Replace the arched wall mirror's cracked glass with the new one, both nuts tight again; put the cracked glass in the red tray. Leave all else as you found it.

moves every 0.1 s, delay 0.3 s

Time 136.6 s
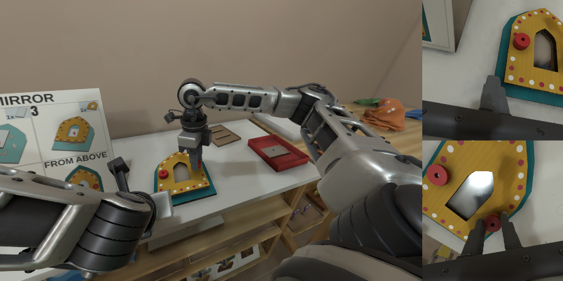C532 R490575329500600501526499596027e561528330 L463581301478574564595500532000e428490244 E463532

hold
hold
R499502500
hold
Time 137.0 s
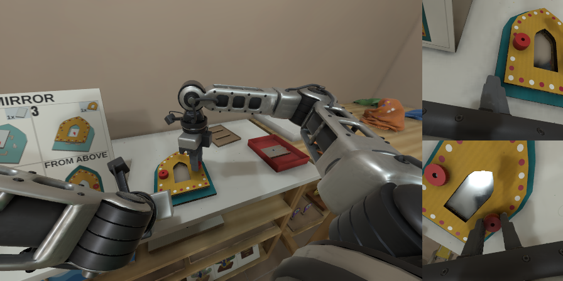C532 R490576330500600501526499596027e562528331 L463581301478574564595500532000e428490244 E463532

R500501500500504500500
R500501500500524500500
R500501500500547500500
R500501500500557500500e500497500
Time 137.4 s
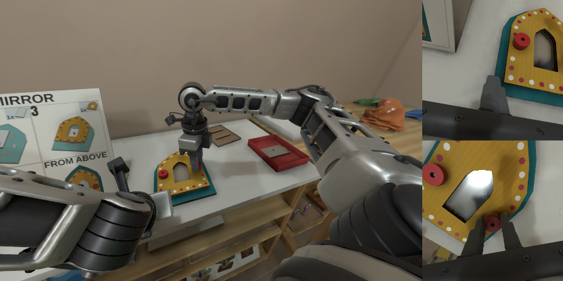C532 R490577329500600500527500596027e562529331 L463581301478574564595500532000e428490244 E463532

R500501500500559500500
R500501500500558500500
R500501500500558500500e502496499
R500501500500559501500
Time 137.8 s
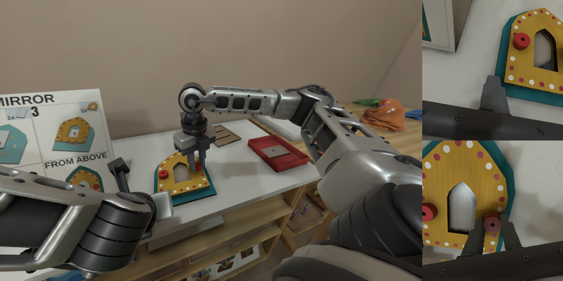C532 R490577329500600500582500557027e562529330 L463582301478574564595500532000e428490244 E463532

R500501500500559500500
R500501500500559500500
R500501500500559501500
R500501500500559501500e501495499
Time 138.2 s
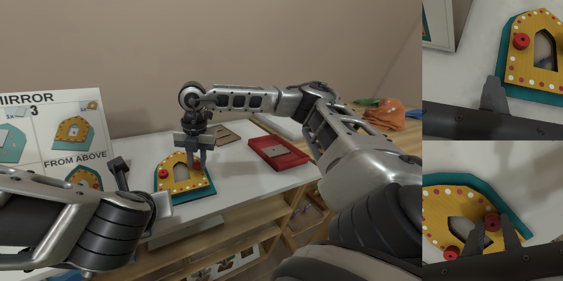C532 R490576329500600500596500472027e562527330 L463581301478574564595500532000e428490244 E463532

R500501500500559500500
R500501500501558500500
R500501500501558500500
R500501500500559500500
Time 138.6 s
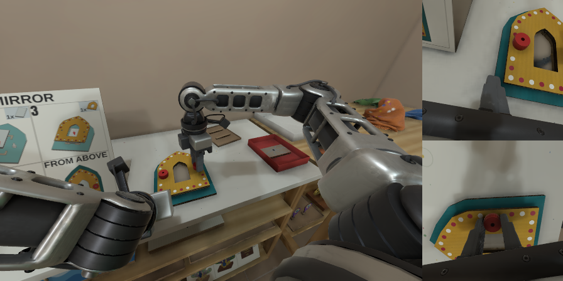C532 R490577329500600500538500407027e562526330 L463581301479574564595500532000e428490244 E463532

R499501500500559500500
R499501500501559500500e499496500
R499501500501559500500
R499501500500559500500
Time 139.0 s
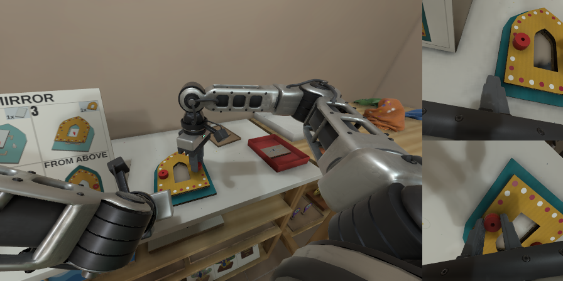C532 R490577329500600500452500412026e562525330 L463581301478574564595500532000e428490244 E463532

R499501500500558500500e501495499
R499501500500558500500
R499501500500559500500
R499501500500559500500
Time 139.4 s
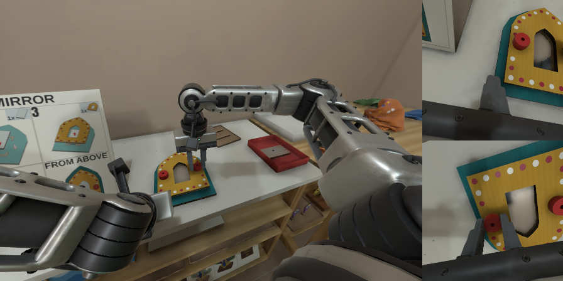C532 R490577329500600500401500483026e562525330 L463582301478574564595500532000e428491244 E463532

R499501500500557500500
R499501500500546500500
R499501500500533500512
R499501500500518500500
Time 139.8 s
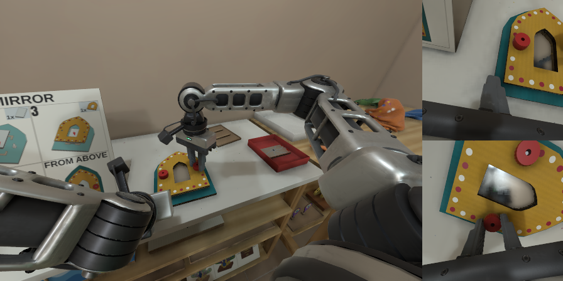C532 R490577329500600500425500566026e562523330 L463581301478574564595500532000e428490244 E463532

hold
hold
R500500501500496500500e502495499
R500500501500475500500
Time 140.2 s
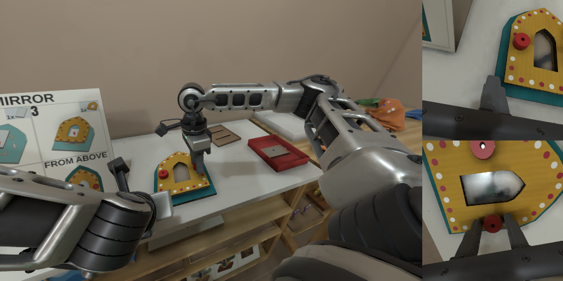C532 R490577329500600500458500591038e562523330 L463581301478574564595500532000e428490244 E463532

R500500500500453500500
R500500500500443500500
R500500500500442500500
R500500500500442500500
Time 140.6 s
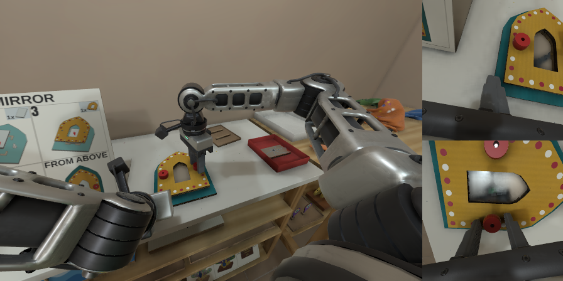C532 R490577329500600500436500577038e562522330 L463581301478574564595500532000e428490244 E463532

R500500500500441500500e502500500
R500501500500441500500
R500500500500441500500
R500500501500441500500
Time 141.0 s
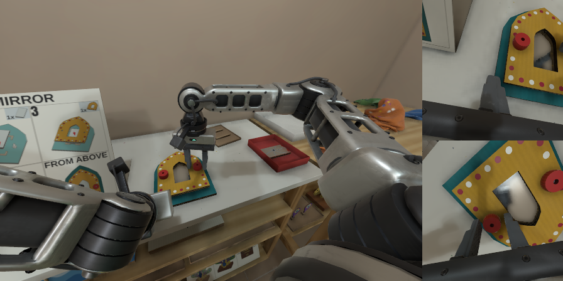C532 R490577329500600500400500499038e562524330 L463581301478574564595500532000e428490244 E463532

R500500501500441500500
R500501500500442500500e500500500
R500500500500442500500
R500500500500441500500
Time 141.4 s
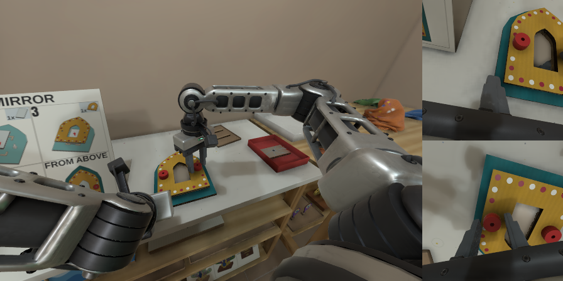C532 R490577329500600500439500421038e562525330 L463582301478574564595500532000e428490244 E463532

R500500500500441500500
R500500500500441500500
R500500500500441500500e500500500
R500501500500442500500
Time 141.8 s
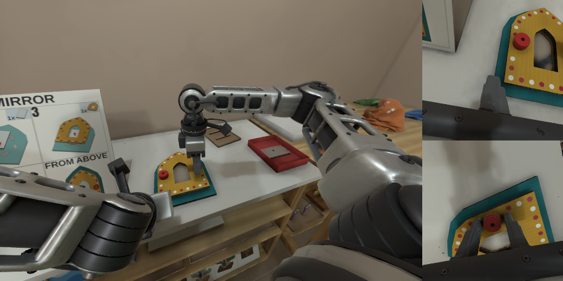C532 R490578329500600500523500403038e562526330 L463582301478574564595500532000e428491244 E463532

R500500500500442500500
R500500500500441499500
R500501500500441499500e500499500
R499501501500441500500
